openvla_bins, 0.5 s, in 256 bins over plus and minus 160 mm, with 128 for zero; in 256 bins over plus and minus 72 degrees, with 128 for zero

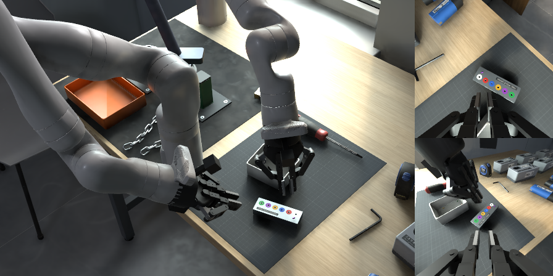R 44 129 1130, 81 26 53, 22 70 -68, 15. L 173 98 1174, 15 91 38, -99 13 7, 11. Camera 981, -8 -70 -71

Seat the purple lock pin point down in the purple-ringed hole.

184 144 137 132 145 109 45 109 58 171 139 164 146 33
